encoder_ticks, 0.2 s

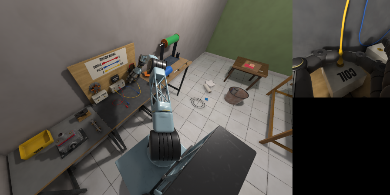R joints 39 71 22 46 7 77 -129, 860 -334 50, 5 49 -87, -15 86 48, 4, tips 0 -16 158, 30 95 176, 0 12 160, -30 94 176. Torso joints 531. Base. Camera 1 154 830, 52 -41 -75, -62 -78 0
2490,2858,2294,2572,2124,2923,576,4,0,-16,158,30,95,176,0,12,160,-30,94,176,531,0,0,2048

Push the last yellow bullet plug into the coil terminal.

2489,2860,2294,2569,2125,2924,576,0,0,3,146,30,94,177,0,-18,138,-30,95,176,531,0,0,2048
